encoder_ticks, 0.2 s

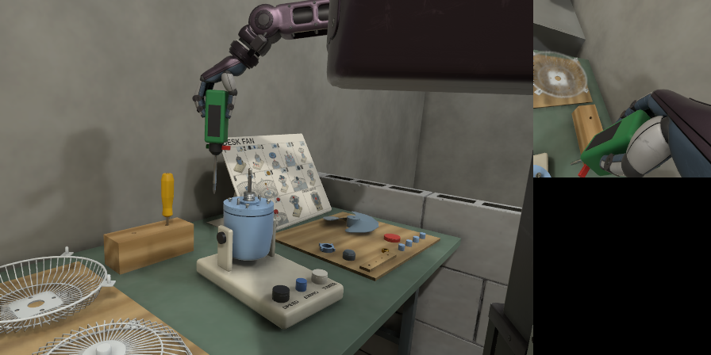R joints 73 107 -80 109 97 -45 -8, 367 -464 344, 1 -1 -100, 99 13 1, 36, tips 14 14 105, 18 63 105, 3 62 105, -11 62 103, -24 58 92. Torso joints 782. Base. Camera 112 260 363, 19 -96 -20, -98 -20 4
2873,3263,1141,3283,3151,1534,1959,36,14,14,105,18,63,105,3,62,105,-11,62,103,-24,58,92,782,0,0,2048

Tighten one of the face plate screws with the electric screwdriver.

2943,3345,1111,3276,3311,1453,1703,21,14,48,93,17,44,100,3,52,102,-10,56,101,-23,58,92,785,0,0,2048
